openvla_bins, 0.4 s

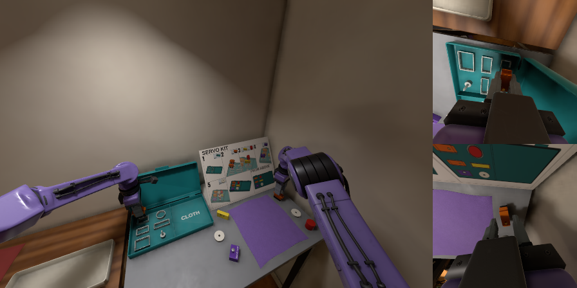R 330 239 749, 1 88 47, 78 -30 55, 34. L -333 289 621, 0 88 47, -39 -44 81, 19. Base. Camera 1427, 0 -88 -47

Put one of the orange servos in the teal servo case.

128 149 140 128 126 127 93 129 147 139 128 126 127 0 128 128 128
